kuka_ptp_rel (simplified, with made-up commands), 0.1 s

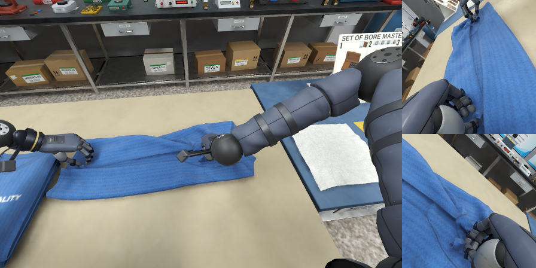R joints 100 28 -126 124 38 -68 112, 467 -75 29, 3 0 -100, 100 7 3, 0, tips 16 50 118, 21 61 124, 4 59 122, -12 61 122, -28 63 109. L joints 43 67 -49 87 108 -66 -64, 507 359 22, 1 -3 -100, -35 93 -3, 11, tips 15 -35 123, 21 -60 125, 4 -61 125, -12 -61 122, -28 -63 109. Torso joints 637. Base. Head -7 49. Camera 128 -9 546, 66 -8 -75, -12 -99 0

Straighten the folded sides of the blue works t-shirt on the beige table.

R: PTP_REL {A1 0.00, A2 0.01, A3 0.01, A4 -0.08, A5 0.02, A6 0.05, A7 -0.06}
R: SET_index({index_x -0.1, index_y -1.5, index_z 0.2})
R: SET_ring({ring_x 0.0, ring_y -1.6, ring_z 0.0})
R: SET_little({little_x -0.1, little_y -1.6, little_z 0.0})
L: PTP_REL {A1 -0.30, A2 0.15, A3 0.14, A4 0.35, A5 0.05, A6 0.58, A7 -0.22}
L: GRIP(9.4)
L: SET_thumb({thumb_x 0.2, thumb_y -1.8, thumb_z -0.9})
L: SET_index({index_x 0.3, index_y -0.1, index_z -1.1})
L: SET_ring({ring_x 0.0, ring_y 1.5, ring_z 0.0})
L: SET_little({little_x 0.0, little_y 2.4, little_z 0.0})
